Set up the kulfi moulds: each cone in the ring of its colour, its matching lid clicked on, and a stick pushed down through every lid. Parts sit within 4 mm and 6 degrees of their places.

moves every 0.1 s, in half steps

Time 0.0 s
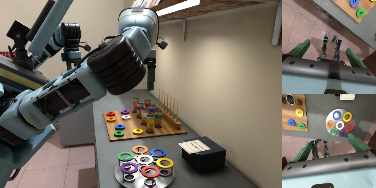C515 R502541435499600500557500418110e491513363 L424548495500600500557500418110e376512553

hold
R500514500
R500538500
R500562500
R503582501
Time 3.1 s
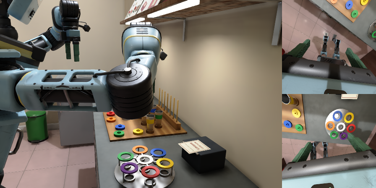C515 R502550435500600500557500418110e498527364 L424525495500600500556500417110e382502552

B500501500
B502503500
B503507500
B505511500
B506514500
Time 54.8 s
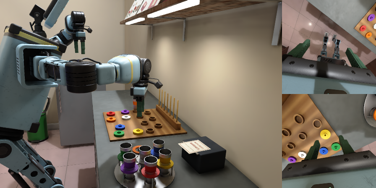C515 R502584485500600500487500401058e455529421 L403525597500600500558500418110e360502653

R488498609500484500500e558494563
R488500609500484500500
R488496609500484500500
R488498609500484500500
R489498611502484499500
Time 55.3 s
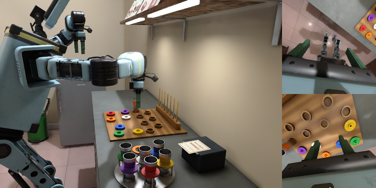C515 R499583512500600499501499400058e470528441 L403525597500600500558500418110e360503653

R489498611502484499500
R488498609500484500500
R489498611500484500500
R488498609502484499500
R487498610502484499500
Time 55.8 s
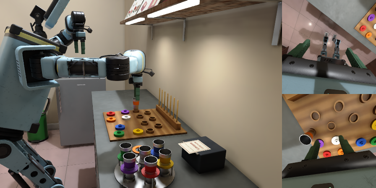C515 R495583546500600500518500402058e479528467 L403525598500600500558500418110e360503653

R489500606500484500500e507494602
R491502591500486500500e502494589
R492506566502490499500
R495508534
hold
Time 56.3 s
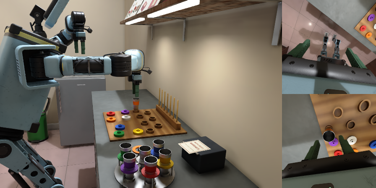C515 R493584564500600500527500404058e480528487 L403525598500600500558500418110e360503653

R502498499
R502498499500500500500
hold
R500504500
R500518500
